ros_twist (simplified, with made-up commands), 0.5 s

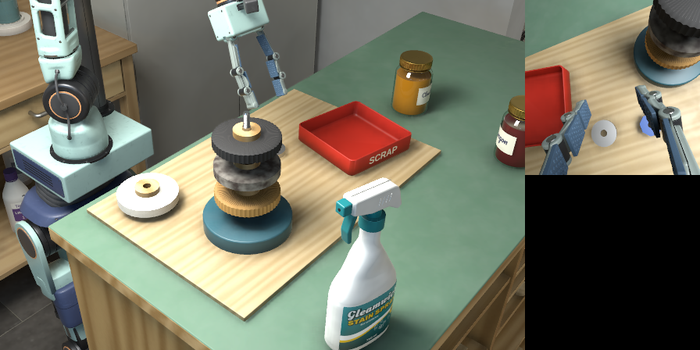R 484 149 198, 50 -7 -87, -14 -99 0, 64. Base. Camera 1220 -732 842, -52 62 -59, 76 65 0

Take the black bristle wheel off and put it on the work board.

twist: {linear: {x: 0.092, y: -0.167, z: 0.146}, angular: {x: 0.00, y: 0.00, z: -0.32}}
gripper: {position: 0.064}
cmd_vel: {linear: {x: 0.000, y: 0.000}, angular: {z: 0.000}}
